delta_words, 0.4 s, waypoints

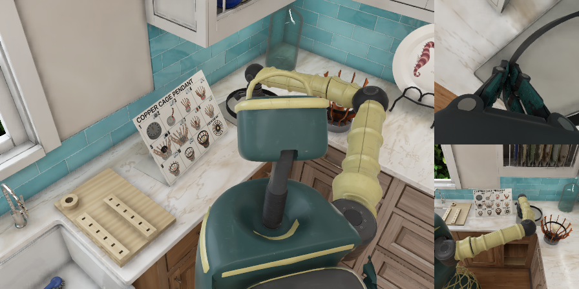R 169 1092 1403, 1 100 -1, 19 1 98, 6. Base. Camera 1143, 1 66 75, 100 -1 0

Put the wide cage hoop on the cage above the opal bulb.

R right 57 up 150 near 4 tipaway 1 cw 1 close 6 B500500500
